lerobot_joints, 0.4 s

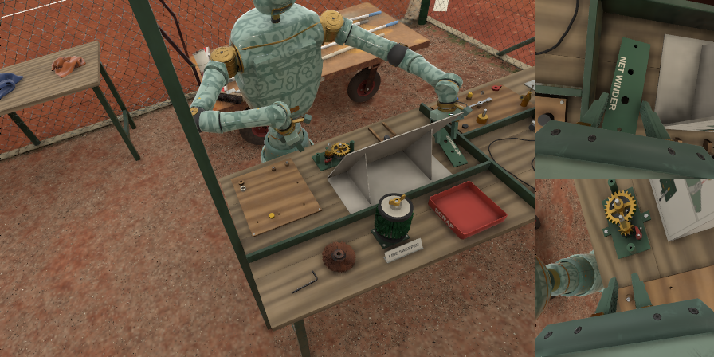R joints 88 44 -85 112 -111 85 -40, 431 -102 105, -6 37 -93, 99 -13 -12, 24. L joints 64 46 -46 61 -144 91 -31, 626 435 36, 30 -6 -95, -17 -99 1, 56. Torso joints 320. Base. Camera 1354 -483 1025, -66 16 -73, 39 91 -15
{"right_j1.pos": 87.6, "right_j2.pos": 43.7, "right_j3.pos": -85.4, "right_j4.pos": 112.4, "right_j5.pos": -110.8, "right_j6.pos": 85.3, "right_j7.pos": -39.5, "right_grip.pos": 22, "left_j1.pos": 64.1, "left_j2.pos": 45.5, "left_j3.pos": -45.8, "left_j4.pos": 61.2, "left_j5.pos": -144.4, "left_j6.pos": 91.3, "left_j7.pos": -31.3, "left_grip.pos": 51, "t1.pos": 319.6, "forward.pos": 0.0, "left.pos": 0.0, "turn_left.pos": 0.0}

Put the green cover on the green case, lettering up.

{"right_j1.pos": 88.8, "right_j2.pos": 49.2, "right_j3.pos": -89.4, "right_j4.pos": 118.5, "right_j5.pos": -119.8, "right_j6.pos": 90.3, "right_j7.pos": -24.1, "right_grip.pos": 22, "left_j1.pos": 64.1, "left_j2.pos": 45.5, "left_j3.pos": -45.8, "left_j4.pos": 61.2, "left_j5.pos": -144.4, "left_j6.pos": 91.2, "left_j7.pos": -31.3, "left_grip.pos": 38, "t1.pos": 319.6, "forward.pos": 0.1, "left.pos": 0.2, "turn_left.pos": 0.0}
